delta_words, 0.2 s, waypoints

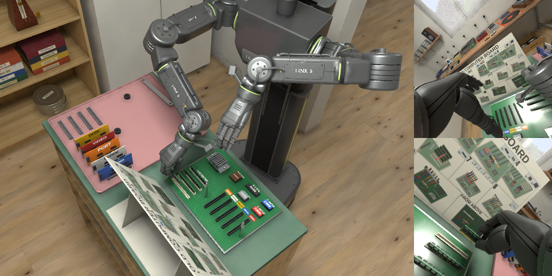R -62 1106 747, -3 100 0, -79 -2 -61, 4, tips 12 32 105, 20 48 106, 5 48 105, -8 35 50, -18 34 46. L 99 872 724, 0 100 0, 61 0 80, 81, tips 13 10 103, 18 -89 104, 3 -90 105, -11 -90 102, -24 -88 86. Base. Camera 1202, 3 78 63, 100 -4 0

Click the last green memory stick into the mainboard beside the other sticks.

R right 27 down 43 near 15 tipaway 0 close 4t501506498i500496499m500498499r500500501l501499501 L right 0 B500500500
